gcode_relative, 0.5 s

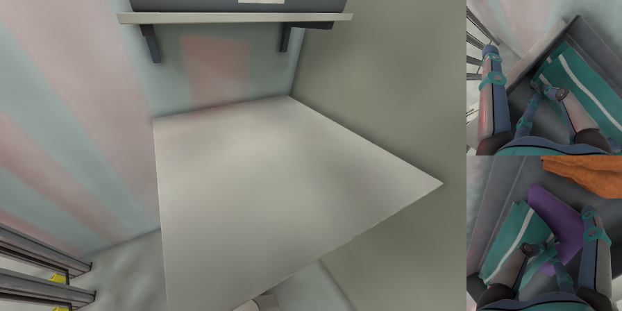R 688 -118 339, 42 13 -90, -90 -8 -43, 0, tips 0 -2 123, 76 0 122, 0 11 122, -75 0 122. L 622 104 343, 38 32 -87, 87 20 45, 0, tips 0 4 124, 85 0 117, 0 -9 123, -76 0 121. Base. Head -6 42. Camera 160 -9 297, 74 -8 -67, -10 -99 0

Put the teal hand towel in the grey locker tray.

T1 G91 G1 X-1.1 Y-0.3 Z-1.6 A0.1 B0.2 C-0.1 S0.0
T2 G91 G1 X-1.3 Y0.2 Z-1.1 A-0.3 B0.5 C-0.3 S0.0
